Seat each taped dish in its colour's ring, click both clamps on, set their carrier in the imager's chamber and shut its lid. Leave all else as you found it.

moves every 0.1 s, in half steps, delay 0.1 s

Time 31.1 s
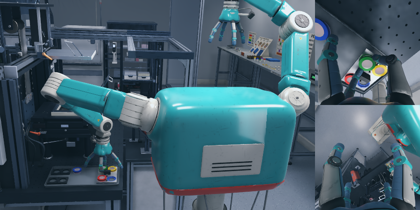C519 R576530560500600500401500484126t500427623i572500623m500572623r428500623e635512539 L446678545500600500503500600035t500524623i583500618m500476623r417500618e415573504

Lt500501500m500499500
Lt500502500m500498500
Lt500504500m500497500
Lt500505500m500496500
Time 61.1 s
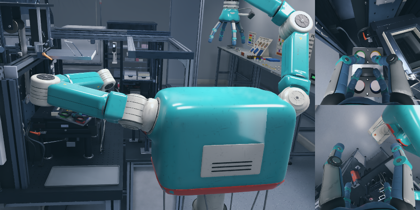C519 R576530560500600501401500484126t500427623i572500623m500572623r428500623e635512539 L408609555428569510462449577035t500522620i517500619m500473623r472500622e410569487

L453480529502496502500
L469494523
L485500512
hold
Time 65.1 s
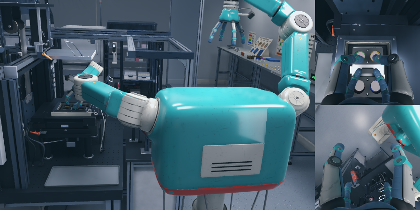C519 R576530560500600500401500484126t500427623i572500623m500572623r428500623e635512539 L396621599444582493433460563041t500526622i522500621m500472623r471500622e434578530

Lt500505501r496500501
Lm500497500r497500500
Lm500497500r497500500
L500494500i501500500r497500500
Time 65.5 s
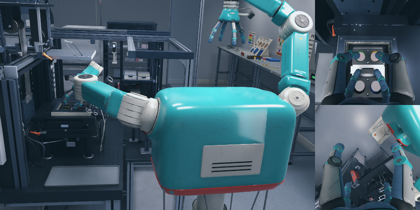C519 R576530560500600500401500484126t500427623i572500623m500572623r428500623e635512539 L396621598444582493433460563051t500533623i532500623m500468623r468500623e434578530

L500490500500500502500m500497500
L502484498499500506500m500499500r499500500
L503480494499500510500r501500500
L501474488499500514500m500501500
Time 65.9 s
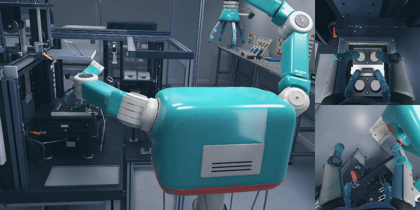C519 R576530560500600500401500484126t500427623i572500623m500572623r428500623e635512539 L396619599441581492435458563053t500533623i532500623m500466623r466500623e434578530

L502472482499500514500t500495500i496500500m500504500r504500500
L506480479499500508500i495500500m500505500r505500500
L509490473t500495500i495500500m500505500r505500500
L517492458t500496500i495500500m500505500r505500500
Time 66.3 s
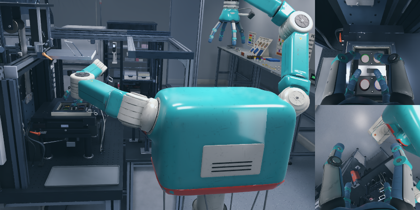C519 R576530560500600500401500484126t500427623i572500623m500572623r428500623e635512539 L397614594435576492438454564044t500528623i529500623m500470623r471500623e430576526

L525490438500500500500t500497500m500505500r505500500
L528486429t500491497i488500496m500512496r512500496
L530484429t500499500i499500500m500502500r502500500e464478444
L531480431e471466449
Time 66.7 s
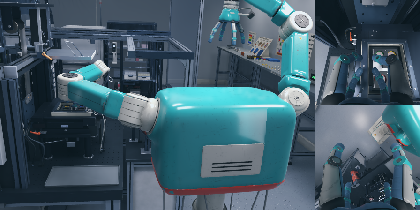C519 R576530560500600500401500484126t500427623i572500623m500572623r428500623e635512539 L402613582435575492439453564030t500522622i521500622m500478622r478500622e422574517

L535476431e479460455
L537472436498500502500e486454460
L541468440493504505500e495452471
L545466453482514516500e507454493
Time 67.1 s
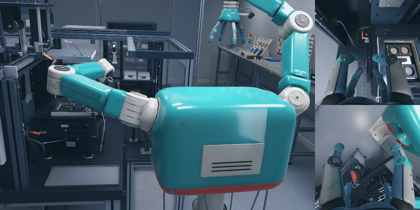C519 R576530560500600500401500484126t500427623i572500623m500572623r428500623e635512539 L410608568434574492440453565036t500524623i525500623m500476623r476500623e417566506

L546468465471524525500e521450514
L551470477465528530500e539434532
L555472490462530536500e557422548
L559472498458532540500e574422560
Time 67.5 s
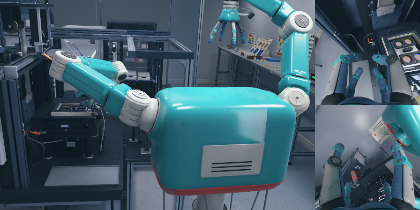C519 R576530560500600500401500484126t500427623i572500623m500572623r428500623e635512539 L421601561419558491463460584036t500524623i525500623m500475623r476500623e421553508

L561476511455536542500e591432570
L566482521453538545500e607442574
L567488531451540547500e625450574
L564490537449540547500e636462565
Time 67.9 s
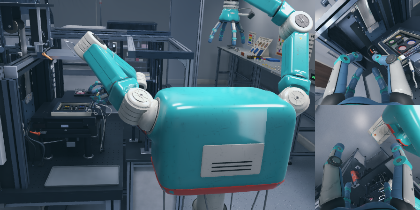C519 R576530560500600500401500484126t500427623i572500623m500572623r428500623e635512539 L435596565403526503499486599036t500524623i525500623m500475623r476500623e441538523

L558492542451540545500e617484553
L553496548451540545500
L549500553451540545500
L542500557451542545500
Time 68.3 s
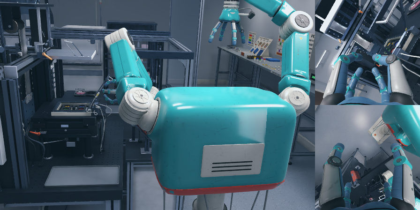C519 R576530560500600500401500484126t500427623i572500623m500572623r428500623e635512539 L447594576404496529527529592036t500524623i525500623m500475623r476500623e467534535

L534496562451542545500
L525494565451540545500e519504506
L514492562453538543500e470504497
L502492555460534536500e443504490
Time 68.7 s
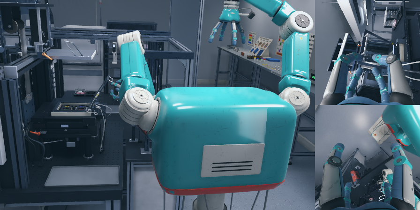C519 R576530560500600500401500484126t500427623i572500623m500572623r428500623e635512539 L455593593425482564533574559036t500524623i525500623m500475623r475500623e474536538

L496492536473522523500e451502489
L498492516487512513500e473500493
L502494504495506506500e488500497
hold
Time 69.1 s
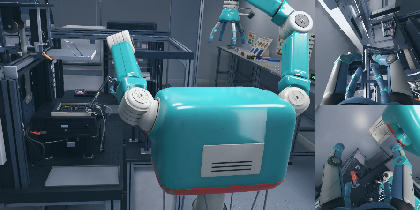C519 R576530560500600501401500484126t500427623i572500623m500572623r428500623e635512539 L455592598435483574529584545036t500524623i525500623m500475623r475500623e467536536

L498498498
hold
hold
L494494501t500495500i495500500m500505500r505500500
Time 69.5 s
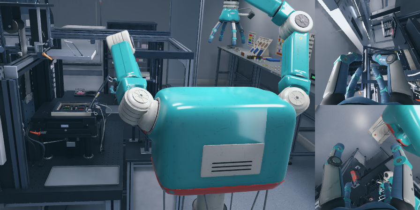C519 R576530560500600500401500484126t500427623i572500623m500572623r428500623e635512539 L455593598435483574529584545036t500524623i525500623m500475623r475500623e467536536

L488492503
L481488504i495500500m500505500e477500491
L477486506t500496498i495500498m500505498r505500498e467500488
L479488504t500497500i497500500m500503500r503500500e475498489
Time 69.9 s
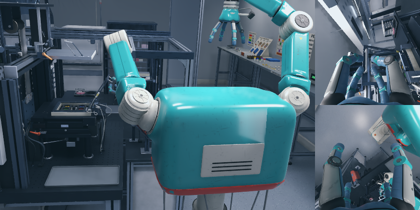C519 R576530560500600500401500484126t500427623i572500623m500572623r428500623e635512539 L451591599435483574529584545026t500520623i520500623m500480623r480500623e465535535

L488492501t500496500i496500500m500504500r504500500e488500495
L496494500t500497501i497500501m500503501r503500501e494500497
L498494498t500496500i496500500m500504500r504500500e496500498
L496494498t500495500i495500500m500505500r504500500e496500498
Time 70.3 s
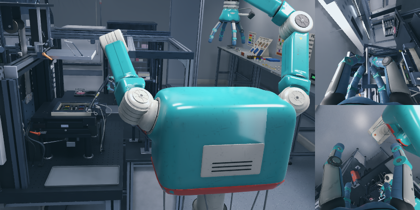C519 R576530560500600500401500484126t500427623i572500623m500572623r428500623e635512539 L449590600435483574529584545018t500515623i516500623m500484623r484500623e461535533

Lt500495500i495500500m500505500r505500500e496500498
L498496498t500495500i495500500m500505500r505500500
Lt500495500i495500500m500505500r505500500
Lt500498500i495500500m500505500r505500500
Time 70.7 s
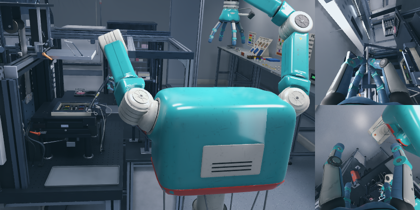C519 R576530560500600500401500484126t500427623i572500623m500572623r428500623e635512539 L448590600435483574529584545006t500510624i511500624m500490623r490500623e460535533

Lt500501500i500500499m500505500r505500500
Li500500499m500506500r505500500
Lt500497499i496500499m500504499r504500499
Lt500491496i487500494m500510494r509500494
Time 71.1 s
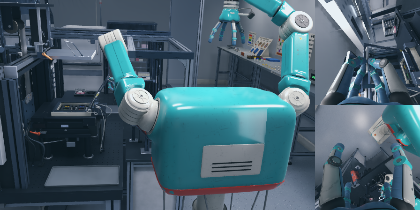C519 R576530560500600500401500484126t500427623i572500623m500572623r428500623e635512539 L448590600435483574529584545004t500511624i511500624m500493624r493500624e460535533

L494492497500500496500t500487493i481500490m500515489r514500490
L484484496501500490500t500487493i482500489m500515489r515500490
L468474495502500482500r513500491
L454468493503500476500
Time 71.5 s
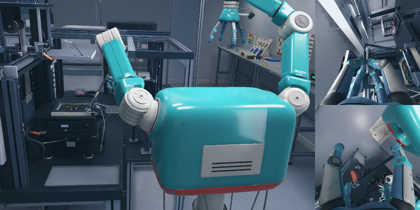C519 R576530560500600500401500484126t500427623i572500623m500572623r428500623e635512539 L445587600434487574536582546000t500509623i509500623m500495623r495500622e456532529

L437464489503500470500t500488493i483501490m500513492r513501492e413488430
L421464488504498466500e383512411
L409472488504498464500t500486492i480501488m501515490r515501490e381532405
L409482488504500464500t500485491i478501486m501517488r517501489e395546406
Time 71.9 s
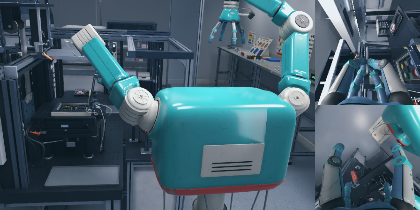C519 R576530560500600500401500484126t500427623i572500623m500572623r428500623e635512539 L429581598432502574554569548000t500509623i509500623m500495623r495500622e434533511

L409496486504500464500t500483489i476501484m501519486r519501487e413556412
L407506486506500464500i477501484m501519486r519501487e430556420
L407518488504500464500t500484490i477501484m501519486r519501487e447552430
L413526487504500464500i477501484m501519486r519501487e462542442
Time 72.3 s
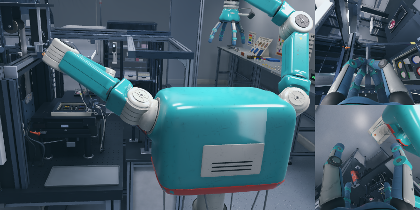C519 R576530560500600500401500484126t500427623i572500623m500572623r428500623e635512539 L408582596435518574571550550000t500508623i509500623m500495622r495500622e419545494

L431528489504500462500i477501484m501519486r518501487
L445528492504500462500i476501484m501519486r518501487
L454528493504500462500i476502484m501519486r518502487
L456532493504500462500i476502484m501519486r518502487
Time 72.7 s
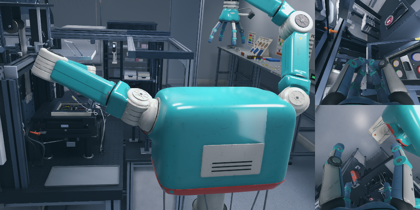C519 R576530560500600500401500484126t500427623i572500623m500572623r428500623e635512539 L396588594442531575581529551000t500508623i509500623m500495622r495500622e415549487

L458536494504500462500i476502484m501519486r518502487
L462538494504500462500i476502484m501519487r518502488
L466542494504500462500i476502484m502519487r517502488
L468544495504500462500i476502484m502519487r517502488
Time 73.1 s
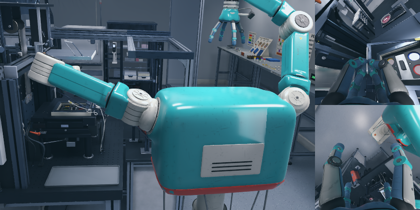C519 R576530560500600500401500484126t500427623i572500623m500572623r428500623e635512539 L388597593453544576586503551000t500508623i509500623m500495622r495500622e414551483

L472546495504500462500i476502484m502519487r517502488
L478546496504500464500i476502484m502519487r517502488
L484540496503500468500i476502484m502519487r517502488
L490534497503500474500i476502483m502519486r517502488
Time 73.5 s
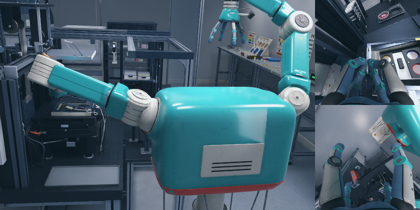C519 R576530560500600500401500484126t500427623i572500623m500572623r428500623e635512539 L382608592467553578583477551000t500508623i509500623m500495623r495500622e413554484

L494526497500500480500t501484489i476502483m502519486r517503488e499508510
L496520500500502484500t501484489i476503483m502519486r517503488e499510508
L498512500501502490500t501484490i476503484m502519487r519500486e499508506
L500508498501500494500t501484490i476503484m502519487r520500486e498508502
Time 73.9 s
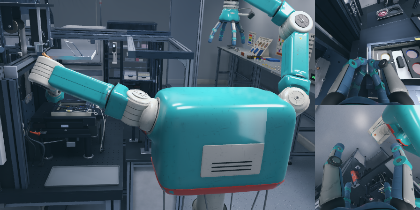C519 R576530560500600500401500484126t500427623i572500623m500572623r428500623e635512539 L380614592475557579579464551000t500508623i509500623m500495622r495500622e413555486

L502504498501500494500t501484490i476503484m502519487e498506500
L502504500500500496500t501484490i476503484m502518487e498508500
L502502500500500496500t501484490i476503484m502518487
L502500498t501484490i476503484m502518487
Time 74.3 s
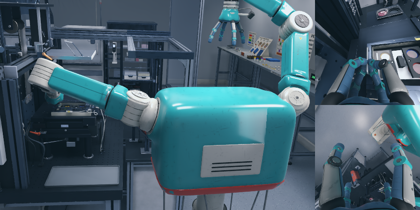C519 R576530560500600500401500484126t500427623i572500623m500572623r428500623e635512539 L380616592477557579577461550000t500508623i509500623m500495623r495500622e412557486

L502502498498500498500t501484490i476503484m503518487
L502502500498500498500t501484490i476503484m503518487r520501485
L502502500500502496500t501484490i476503484m503518487r520501485
L502502498t501484490i476503484m503518487r520501485
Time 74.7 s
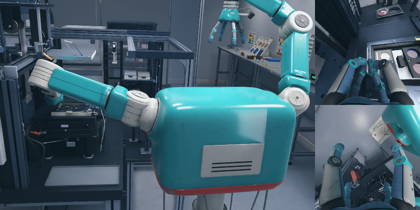C519 R576530560500600500401500484126t500427623i572500623m500572623r428500623e635512539 L379617592479557579576459550000t500508623i509500623m500495623r495500622e412558486

L502502498500500498500t501484490i476503484m500521485r520501485
L502502498498500496500t501484490i476503484m500520485r519500486
Lt501484490i476503484
L502500498500500498500t501484490i476504484
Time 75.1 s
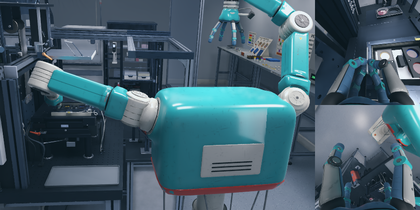C519 R576530560500600500401500484126t500427623i572500623m500572623r428500623e635512539 L379618592480558579575457550000t500508623i509500623m500495622r495500622e412559486

Lt501484490i476504484
Lt501484490i476504484
Lt501484490i476504484
L504498498t501484490i476504484
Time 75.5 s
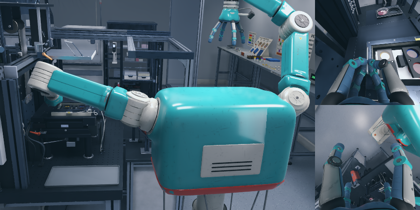C519 R576530560500600500401500484126t500427623i572500623m500572623r428500623e635512539 L379618592480557579575456550000t500508623i509500623m500495622r495500622e412560486

Lt501484490i476504484
Lt501484490i476504484
Lt501488493i481502489m500516489r515500490
Lt500496498i493501497m500506497r505500497
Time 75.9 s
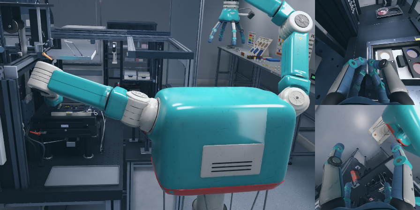C519 R576530560500600500401500484126t500427623i572500623m500572623r428500623e635512539 L379618592480557579575456550000t500508623i509500623m500495622r495500622e412559486

L502496498t500501500i501500500m500499500r499500500
L502494500t500502500i502500500m500498500r498500500
L502492500t500503499i503500499m500497499r497500499
L502490500t500504499i503500499m500496499r496500499
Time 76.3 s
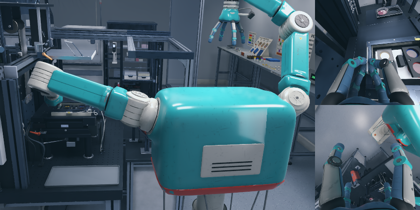C519 R576530560500600500401500484126t500427623i572500623m500572623r428500623e635512539 L379618592480558579575456550005t500510623i512500624m500493623r493500622e412560486

L502488498t500511500i512500499m500485499r485500500
L501486494t500517501i517500500m500476499r479500502
L501484490m500477499
L506474481i509500500m500489501r489500501
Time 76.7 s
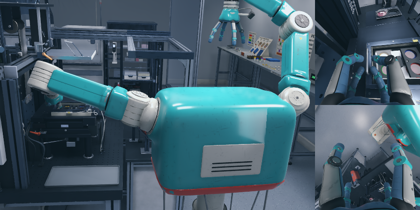C519 R576530560500600500401500484126t500427623i572500623m500572623r428500623e635512539 L380615591480558579575457550041t500526623i526500623m500472622r475500623e412559485

L511464469m500498501
L523456450
L537454436
L542454430
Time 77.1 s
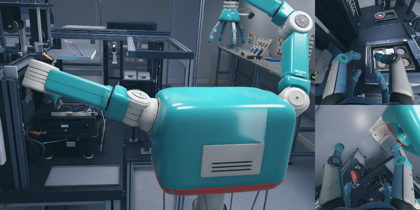C519 R576530560500600500401500484126t500427623i572500623m500572623r428500623e635512539 L385607582480558579575456550046t500529623i529500623m500470623r471500623e411556471

L544458430
L538464442
L529470455
L517482472
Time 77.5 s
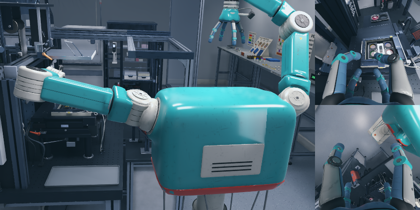C519 R576530560500600500401500484126t500427623i572500623m500572623r428500623e635512539 L392600570480557579575456550045t500529623i529500623m500470623r471500623e412557458

L507492487
L502496496
hold
hold
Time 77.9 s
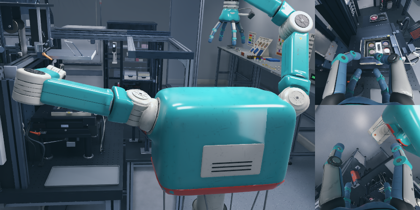C519 R576530560500600500401500484126t500427623i572500623m500572623r428500623e635512539 L394598567480558579575456550045t500529623i529500623m500470623r471500623e413558454

hold
hold
hold
hold
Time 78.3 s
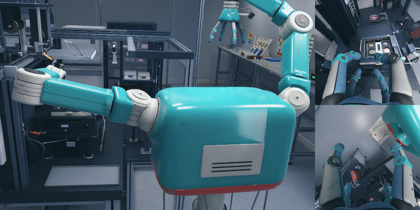C519 R576530560500600500401500484126t500427623i572500623m500572623r428500623e635512539 L394598567480558579575456550045t500529623i529500623m500470623r471500623e413558454

hold
hold
hold
hold
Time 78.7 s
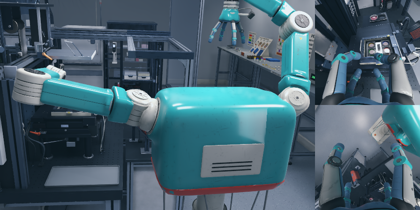C519 R576530560500600500401500484126t500427623i572500623m500572623r428500623e635512539 L394598567480558579575456550045t500529623i529500623m500470623r471500623e413558454

hold
hold
hold
hold
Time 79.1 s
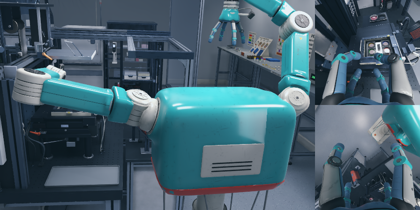C519 R576530560500600500401500484126t500427623i572500623m500572623r428500623e635512539 L394598567480558579575456550045t500529623i529500623m500470623r471500623e413558454

done
